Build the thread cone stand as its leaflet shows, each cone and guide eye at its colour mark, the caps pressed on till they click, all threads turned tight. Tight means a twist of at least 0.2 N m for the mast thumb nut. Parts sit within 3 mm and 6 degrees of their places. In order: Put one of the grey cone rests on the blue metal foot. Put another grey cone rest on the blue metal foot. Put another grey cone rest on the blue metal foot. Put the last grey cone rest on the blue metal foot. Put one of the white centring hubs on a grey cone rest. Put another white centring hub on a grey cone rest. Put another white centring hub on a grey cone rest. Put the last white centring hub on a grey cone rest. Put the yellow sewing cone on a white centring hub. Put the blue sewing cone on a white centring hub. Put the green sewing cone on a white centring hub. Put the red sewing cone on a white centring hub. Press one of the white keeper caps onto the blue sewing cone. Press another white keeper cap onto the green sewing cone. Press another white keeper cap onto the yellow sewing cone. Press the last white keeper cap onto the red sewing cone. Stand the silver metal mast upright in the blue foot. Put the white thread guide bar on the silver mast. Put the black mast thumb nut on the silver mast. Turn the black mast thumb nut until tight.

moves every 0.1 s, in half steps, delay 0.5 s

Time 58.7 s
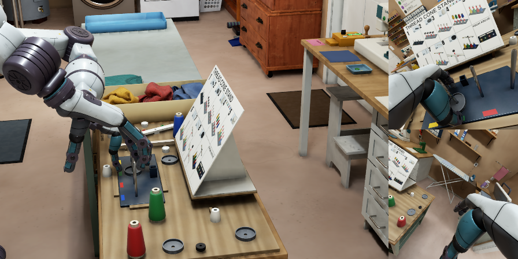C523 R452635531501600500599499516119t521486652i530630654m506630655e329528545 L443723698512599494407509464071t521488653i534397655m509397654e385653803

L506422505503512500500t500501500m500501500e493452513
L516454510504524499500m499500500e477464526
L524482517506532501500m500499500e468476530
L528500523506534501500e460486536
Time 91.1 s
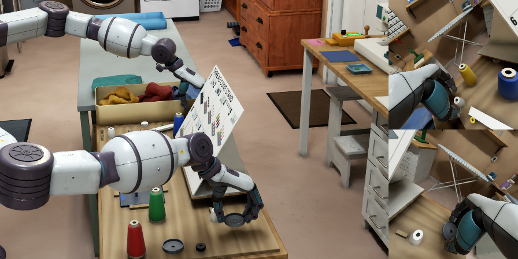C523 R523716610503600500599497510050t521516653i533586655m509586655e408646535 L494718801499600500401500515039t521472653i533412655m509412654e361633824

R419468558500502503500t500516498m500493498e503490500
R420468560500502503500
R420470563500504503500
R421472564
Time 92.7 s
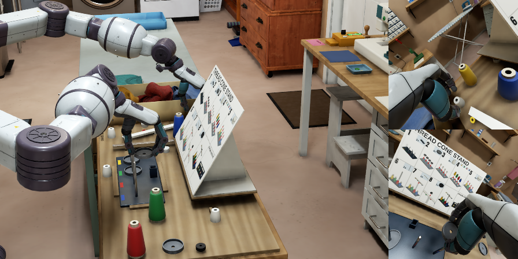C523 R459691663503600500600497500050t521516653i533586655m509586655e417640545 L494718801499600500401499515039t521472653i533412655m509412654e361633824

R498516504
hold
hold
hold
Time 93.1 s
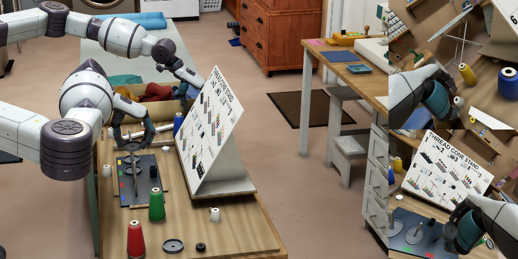C523 R450693677501600499600499499050t521516653i533586655m509586655e426643560 L494718802499600500401499515039t521472653i533412655m509412654e361633824

hold
hold
hold
R503500500502502503500
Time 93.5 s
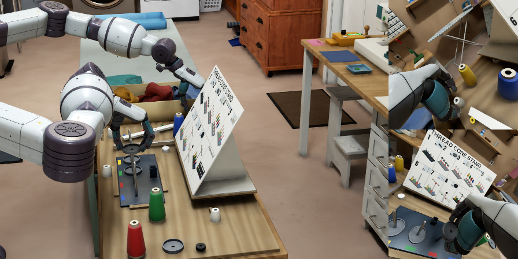C523 R449696677501600500600499499050t521516653i533586655m509586655e426645562 L495718801499600500401499515039t521472653i533412655m509412654e361633825

R506502501506502505500
R504502499505500503500
R500500500
hold
R498502501
R500508500
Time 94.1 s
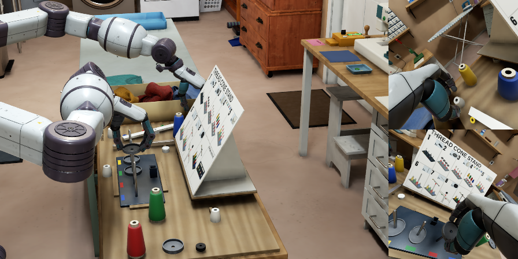C523 R449696678500600500600500498050t521516653i533586655m509586655e426645562 L495718801499600500401499515039t521472653i533412655m509412654e361633825

R500512500
hold
R500504500
hold
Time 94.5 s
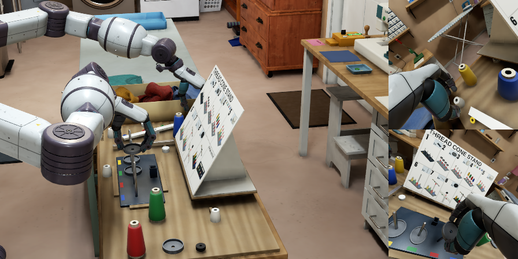C523 R450696678499600502600501498050t521516653i533586655m509586655e426645561 L495718801499600500401499515039t521472653i533412655m509412654e361633825

R500500500
R500502500
R500518500
R498538501498500501500e498514504
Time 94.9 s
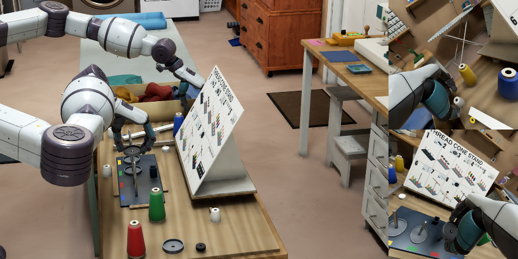C523 R450698678499600502600501498050t521516653i533586655m509586655e425646561 L495718801499600500401499515039t521472653i533412655m509412654e361633825

R498560501e496522501
R500572500e493532501
R500580500e490540497
R500574500e490536500
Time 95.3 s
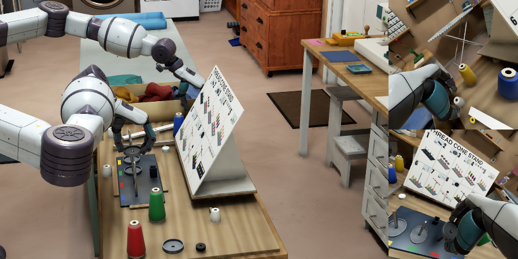C523 R450698678499600502600501498050t521516653i533586655m509586655e425647561 L494718801499600500401499515039t521472653i533412655m509412654e361633825

R500562500e492530499
R499548498e493524501
R499532498
R500520500
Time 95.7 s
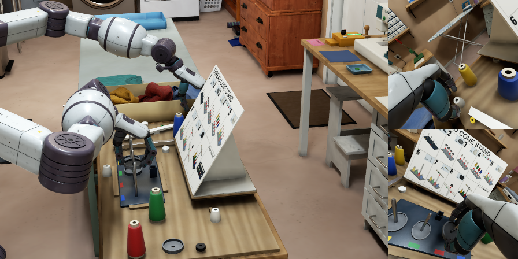C523 R450711678498600501600502498050t521516653i533586655m509587655e424651561 L494718801499600500401499515039t521472653i533412655m509412654e361633824

hold
Rt501512499i500494499m499495498
Rt500504500i500498500m500498500
R500500500t500499500i500501500m500501500
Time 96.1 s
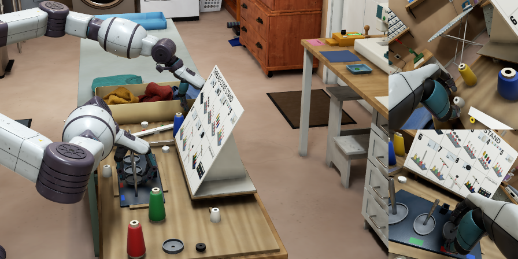C523 R450724678498600502600502498050t520516653i533586655m509587655e423658562 L494718801499600500401499515039t521472653i533412655m509412654e361633824

hold
Rt500499500i500501500m500501500
Ri500501500m500501500
Rt500497500i500503500m500503500
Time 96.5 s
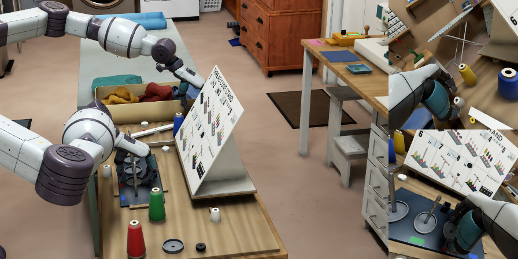C523 R450725678498600502600502498050t521516653i534586655m509587655e422659562 L495718801499600500401499515039t521472653i533412655m509412654e361633824

Rt501495500i499508500m500509500
Rt501493499i500514499m500515499
Rt501493500i500514500m500515500
Rt500497500m500511500
Rt500500501m500504500
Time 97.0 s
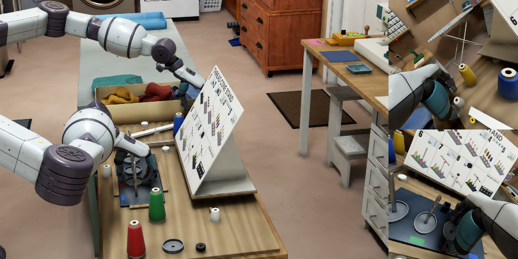C523 R450726678498600502600502498054t520514653i534588655m509588655e422660562 L495718801499600500401499515039t521472653i533412655m509412654e361633824

Rt500503500m500501500
Rt500503500
Rt500503500m500499500
Rt500502500
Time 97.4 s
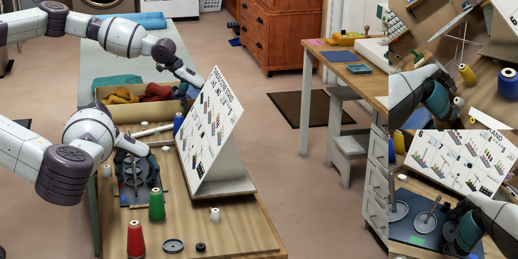C523 R450725678498600502600502498073t521508653i534601655m509602654e422660562 L495718801499600500401499515039t521472653i533412655m509412654e361633824

Rt500502500
R500496500t500501500i500499500m500498500
R500472500i500501500m500499500
R500442500t500504500i500498500m500497500e508470497
R500414500t500509499i500496499m500496499e512454496
R500398500t500502500i500499500m500499500e514448499
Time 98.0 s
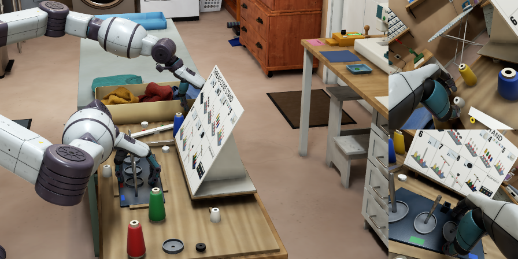C523 R450725678498600502600502498075t521510653i534604655m509606655e422659562 L495718801499600500401499515039t521472653i533412655m509412654e361633824

R500392500t500499500e514446502
R502396499500498500500i500502500e510448500
R504422489500496500500e500458487
R511454471498494501500e488470469
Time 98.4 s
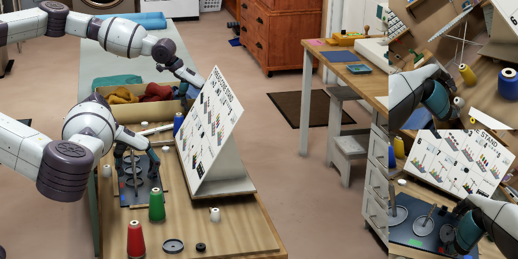C523 R450717678499600502600501498071t521512653i534604655m509603655e423657561 L495718801499600500401499515039t521472653i533412655m509412654e361632824

R524480440498490501500e465480433
R535498412500486500500e442486403
R537512398500484500500e427490390
R537516395502484499500e420490398
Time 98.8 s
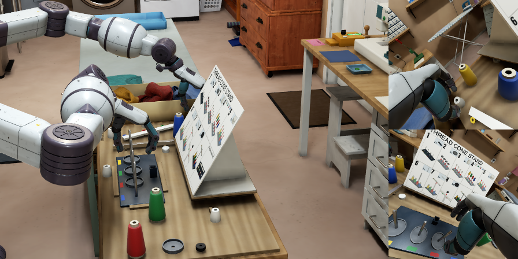C523 R450695677499600502600501499069t521513653i534603655m509603655e425646561 L495718801499600500401500515039t521472653i533412655m509412654e361633824

R540518398502484499500e418490404
R538522399500484500500e419494416
R538524399500484500500e420492423
R538526399502484499500e421490432
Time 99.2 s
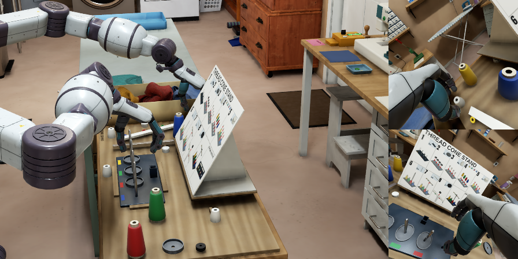C523 R455692664499600501600501508070t521513653i534603655m509603655e419641548 L495718801499600500401499515039t521472653i533412655m509412654e361633824

R538530399502484499500e424488438
R536530400502484499500
R538532402500484497500
R539536404499484498500
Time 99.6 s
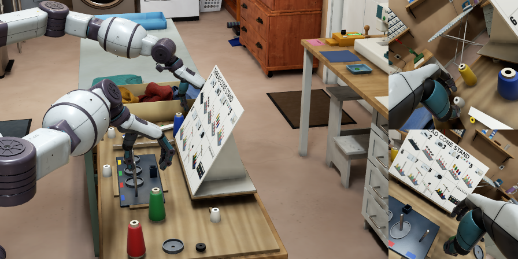C523 R463696642499600500598501520070t521513653i534603655m509603655e402639528 L494718801500600500401500515039t521472653i533412655m509412654e361633824

R537542405500484500500
R537546408500484500500
R532550417502484499500
R525554432502486499500e483498491
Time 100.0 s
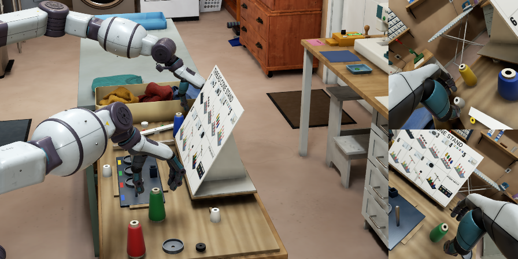C523 R471702621499600501595500532070t521513653i534603655m509603655e386637515 L495718801500600500401500515039t521472653i533412655m509412654e361632824

R515548458499492498500
R506536482499496498500
R502522496
hold
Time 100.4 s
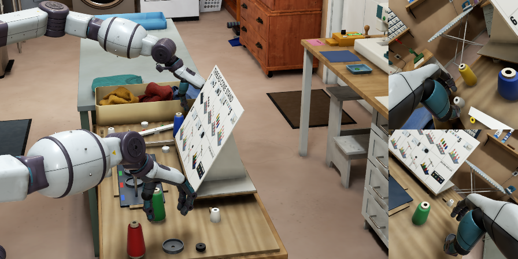C523 R479711601499600500590500543070t521513653i534603655m509603655e376637509 L494718801499600500401500515039t521472653i533412655m509412654e361633825

hold
hold
R497506500
R493518498502500499500
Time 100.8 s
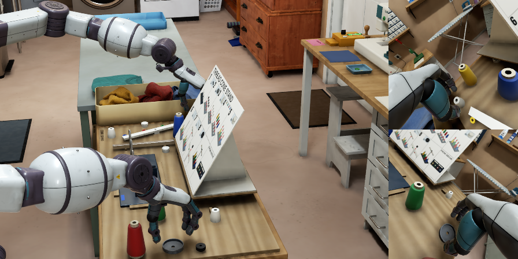C523 R482721593500600500587500549070t521513653i534603655m509603655e374637508 L495718801499600500401499515039t521472653i533412655m509412654e361633824

R492530496
R494536495500500497500
R496534498
R499526498
R500518500
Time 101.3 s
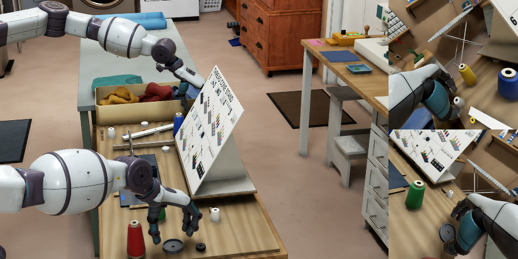C523 R481721593500600500587500548070t521513653i534603655m509603655e374637508 L494718801499600500401499515039t521472653i533412655m509412654e361632824

R500516500
R499512498
R500510497502500499500
Rt501505500i500496500m500496500
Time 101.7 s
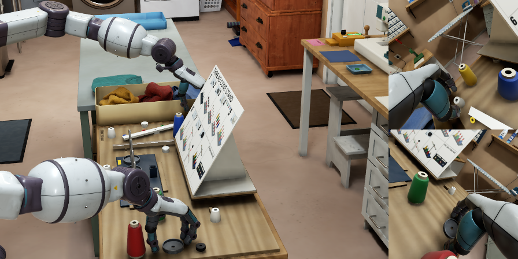C523 R480728592502600501587498549070t521513653i534603655m509603655e374639508 L494718801499600500401499515039t521472653i533412655m509412654e361633824

Rt501506500i500495500m500495500
Ri500495500
Ri500495500m500495500
Ri500495500m500495500
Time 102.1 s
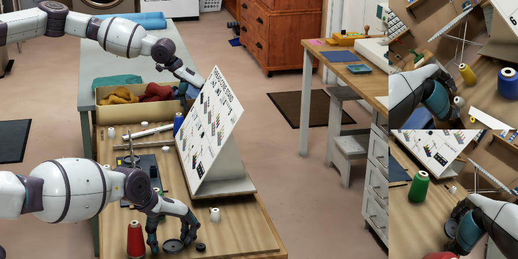C523 R480728593501600500587499549071t520512653i534603655m509603654e374639509 L494718802500600500401500515039t521472653i533412655m509412654e361633824

Rt501506500i500495500m500495500
Rt501501500i500495500m500495500
Ri500495500m500495500
R500508497i500495500m500495500
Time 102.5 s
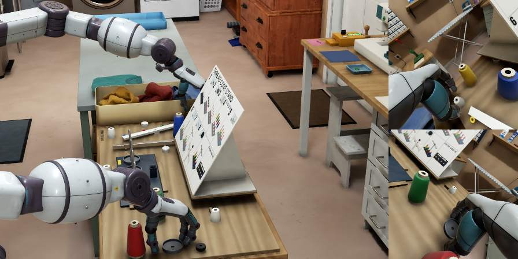C523 R480728593501600500587499549066t521513653i534599655m509600654e374639509 L494718801500600500401500515039t521472653i533412655m509412654e361633824

Ri500495500m500495500
R499510498i500495500m500495500
Ri500495500m500495500
Ri500494500m500495500
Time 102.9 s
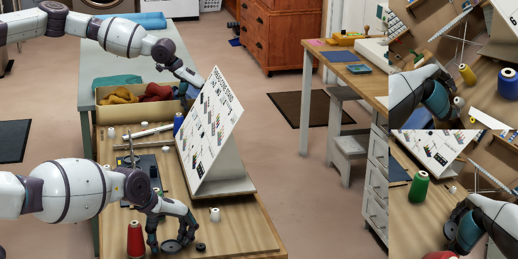C523 R480728593501600500587499549061t521513653i534593655m509595654e374639509 L494718801500600500401500515039t521472653i533412655m509412654e361633824

Ri500494500m500495500
Ri500493500m500499500
Ri500492499
Ri500491499m500501500
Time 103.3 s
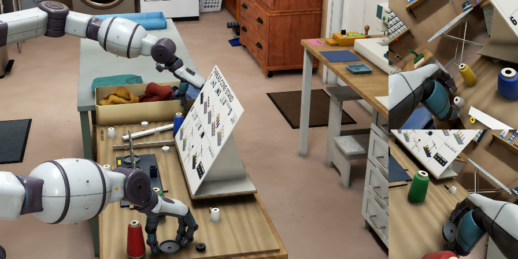C523 R480728593501600501587499549057t521512653i534589655m509590655e374639509 L494718801500600500401500515039t521472653i533412655m509412654e361633824

Ri499491499
Rt501507500i499496499m500498499
Rt501513500i499495498m500495499
Rt502518499i499492497m500493498
hold
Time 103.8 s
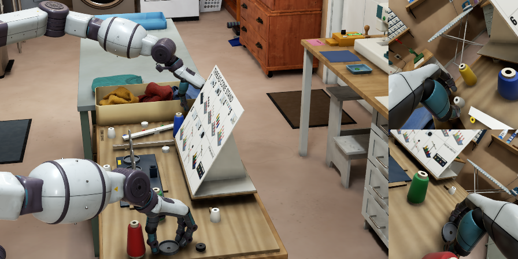C523 R481728593502600501587498549054t521511653i534586656m509586655e374639509 L494718801500600500401500515039t521472653i533412655m509412654e361633824

hold
hold
hold
hold
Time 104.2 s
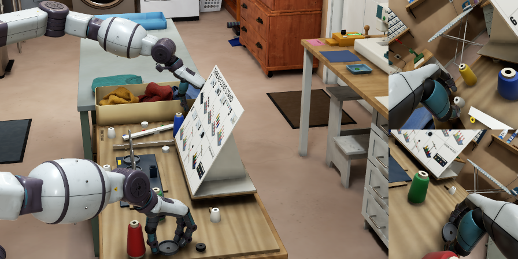C523 R480728593501600501587498549051t520513653i534583655m509585654e374639508 L494718801500600500401500515039t521472653i533412655m509412654e361633824

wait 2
R502498499
R502490499
R500472500
R495454506
R488436524
R482428545
R475430562
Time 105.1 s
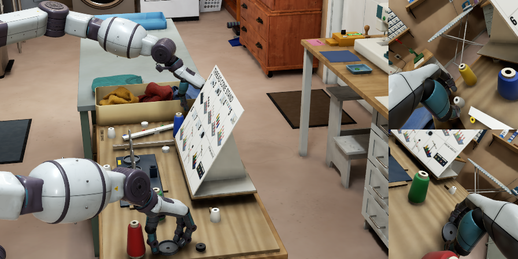C523 R480728593501600501587499549050t521513653i534582655m509585654e374639509 L494718801499600500401499515039t521472653i533412655m509412654e361633824

R471438573
R468444579e524490512
R466448580
R466450583
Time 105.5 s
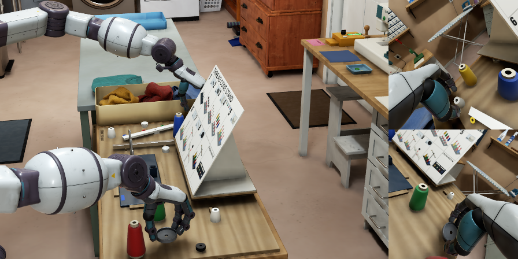C523 R479717596502600501587498549050t521513653i534582655m509585654e372637508 L494718801500600500401500515039t521472653i533412655m509412654e361632824

R465456585500500503500
R465460588
R465462588e553494532
R462468588
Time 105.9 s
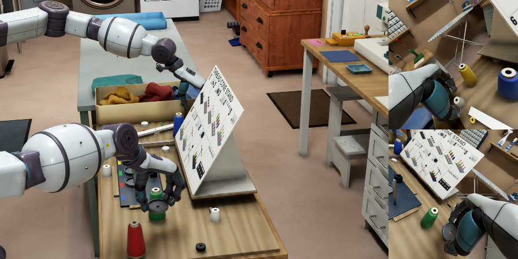C523 R472704611502600501587498548050t521513653i534582655m509585654e376636509 L495718801499600500401499515039t521472653i533412655m509412654e361632824

R463470590
R463478592
R463488590
R469502575e553508552
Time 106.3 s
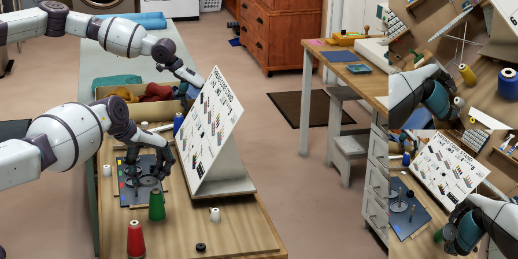C523 R465695629501600501588499548050t521513653i534582655m509585654e384636514 L495718801499600500401499515039t521472653i533412655m509412654e361632824

R477514556
R486522531
R493526511
R498516501
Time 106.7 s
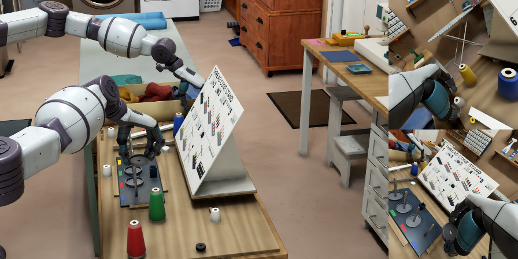C523 R457689649501600501588499548050t521513653i534582655m509585654e397636523 L494718801499600500401499515039t521472653i533412655m509412654e361633825

hold
hold
hold
hold
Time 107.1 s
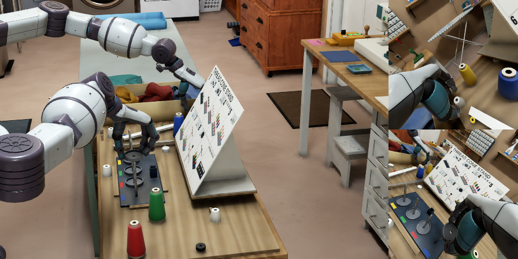C523 R453692659501600500588499548050t521513653i534582655m509585654e405639532 L495718801499600500401499515039t521472653i533412655m509412654e361632824

hold
hold
R501502502
R501502504
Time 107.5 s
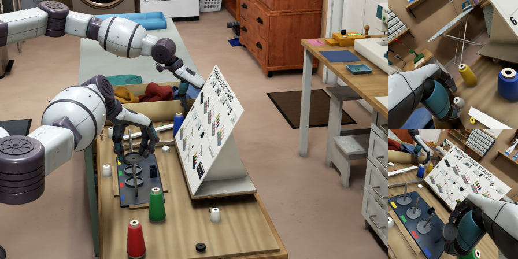C523 R453694659501600501588499548050t521513653i534582655m509585654e405640532 L495718801499600500401499515039t521472653i533412655m509412654e361632824

R500504503
R500506500
R500508500
R500510500
R500514500
R500514500
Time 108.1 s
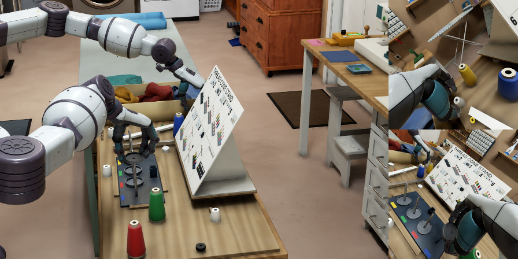C523 R453694659501600501587499548050t521513653i534582655m509585654e406640532 L494718801499600500401499515039t521472653i533412655m509412654e361632824

R500508500
hold
hold
R497520500
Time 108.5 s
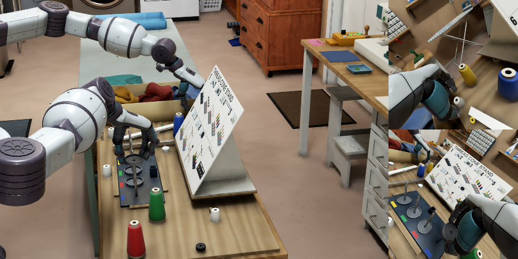C523 R453696659501600501588499548050t521513653i534582655m509585654e406641532 L495718801499600500401499515039t521472653i533412655m509412654e361632824

R497542500e498514501
R497564500e498522504
R500572500e497530505
R500578500e497534505
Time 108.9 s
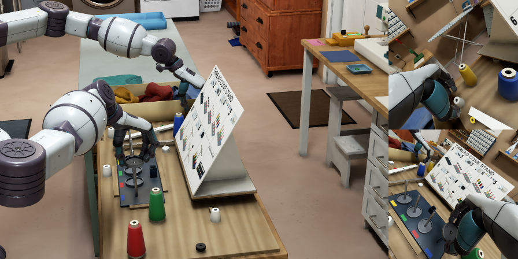C523 R453697659501600501588499548050t521513653i534582655m509585654e405642532 L495718801499600500401499515039t521472653i533412655m509412654e361632824

R499576498500500500500
R497562500
R498546501
R498534501
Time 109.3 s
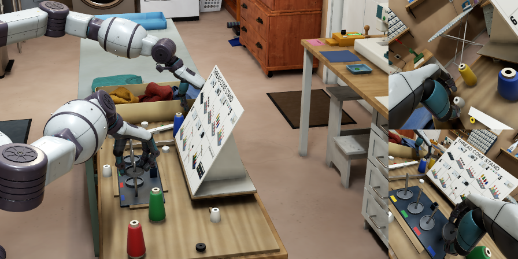C523 R453707659501600500587499548050t521513653i534583655m509585654e405645532 L495718801499600500401499515039t521472653i533412655m509412654e361633824

R497522500
R499510498
Rt502512499i499494499m499495498
Rt501504500i500498500m500498500
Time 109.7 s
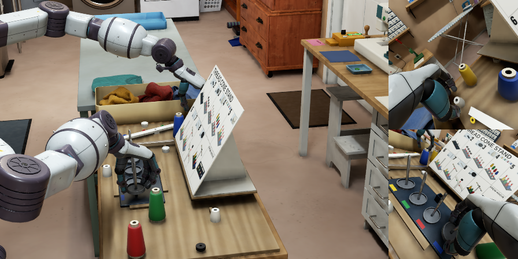C523 R453721659501600500587499548050t521514653i534583655m509585654e404652533 L495718801499600500401499515039t521472653i533412655m509412654e361633825

R498500501t500499500i500501500m501500500
Rm500501500
Rt500499500
Rt500499500i500501500m500501500
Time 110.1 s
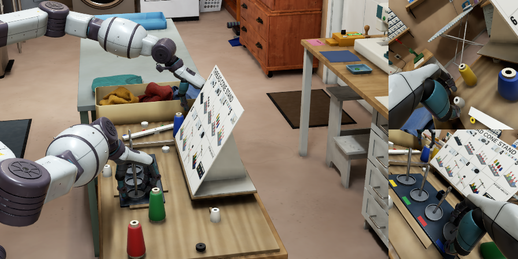C523 R453725659501600500587499548050t521514653i534583655m509585654e404654534 L495718801499600500401499515039t521472653i533412655m509412654e361633825

Rt500497500i500503500m500503500
Rt500495500i500509500m500509500
Rt500494500i499514500m500516500
Rt501492500i499518500m500516500
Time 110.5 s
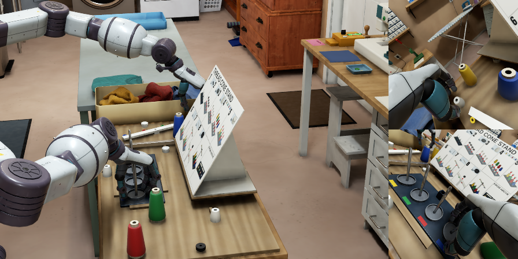C523 R453726659501600500587499548053t521512653i535585655m510587655e404654534 L495718801499600500401499515039t521472653i533412655m509412654e361633824

Rt501493500i499515500m500512500
Rt501496500
Rt500499500
Rt500502500
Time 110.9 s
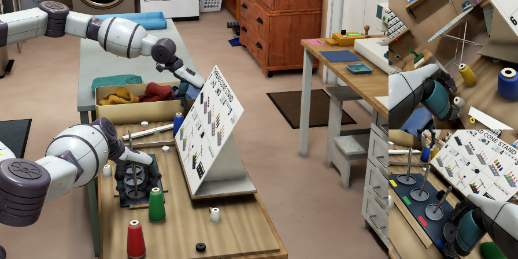C523 R453726659501600500587499548062t521509653i535590655m509593655e404654534 L494718801499600500401499515039t521472653i533412655m509412654e361633825

Rt500503500
Rt500503500
Rt500503500
R500496500t500503500
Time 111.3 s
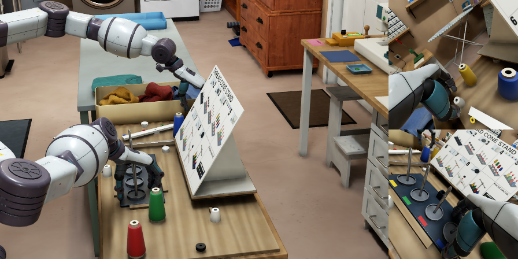C523 R453725659501600500587499548085t521502653i534608655m509607655e404654534 L495718801499600500401499515039t521472653i533412655m509412654e361633825

R500472500t500503500
R500446500m500498499e505470496
R500418500t500505500i500497499m500495499e506456495
R500404500t500508500i500493499m500491500e506454495
R500398500t500510500i500490499m500490500e508454497
R502400499t499511500i500490500m500489500e508454501
R506412495t499511500i500489500m500489500e505458496
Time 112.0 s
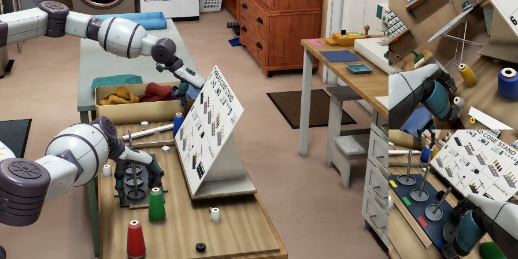C523 R453723659501600500587499548081t522507653i534608655m509607655e404654534 L495718801499600500401499515039t521472653i533412655m509412654e361633825

R513430487t500510500i500490500m500495500e497464490
R530454467t500508500i500496500m500496500
R552468447t500502500i500496500m500498500
R567486433t500502500
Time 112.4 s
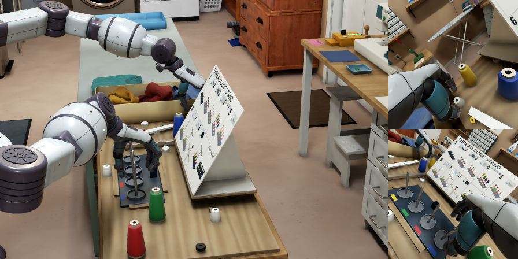C523 R453704659501600501587499548066t522514653i534601654m509599654e405644532 L494718801499600500401499515039t521472653i533412655m509412654e361633824

R574498429i500498500
R580510433t500501500i500500501
R582518439t500502500i500500501m500499500e485496487
R584526442t500507499i500497500m500497500
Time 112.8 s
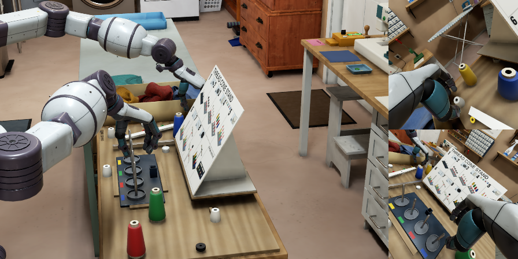C523 R456689656501600500587499548044t521526653i534590654m509590654e404637530 L495718801500600500401500515039t521472653i533412655m509412654e361633824

R585530446t500501500i500499499m499500500
R586538454t500499500m500501500
R587544462i500502500
R585552472e528512526
